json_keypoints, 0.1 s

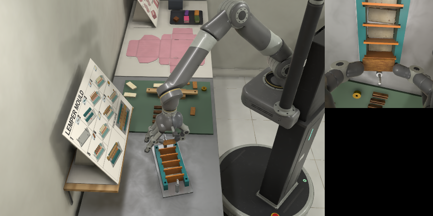R 244 561 118, 1 1 -100, 57 82 2, 47, tips 0 -37 160, 30 101 174, 0 34 162, -30 94 176. Base. Camera -472 1307 1269, 52 -52 -68, -72 -70 -2
{"arm": {"points": [243.0, 559.3, 237.9, 224.9, 533.3, 117.4, 263.5, 588.6, 118.5], "thumb": [0.0, -37.0, 159.7], "index": [30.3, 101.5, 173.7], "middle": [0.0, 33.8, 161.9], "ring": [-30.3, 94.1, 176.4]}, "base": [0.0, 0.0, 0.000]}

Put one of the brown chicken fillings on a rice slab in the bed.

{"arm": {"points": [193.0, 596.2, 227.7, 178.9, 576.8, 107.2, 209.0, 620.0, 108.2], "thumb": [0.0, -30.4, 157.3], "index": [30.3, 99.4, 174.8], "middle": [0.0, 23.8, 158.1], "ring": [-30.3, 94.2, 176.2]}, "base": [0.1, 0.0, 0.000]}
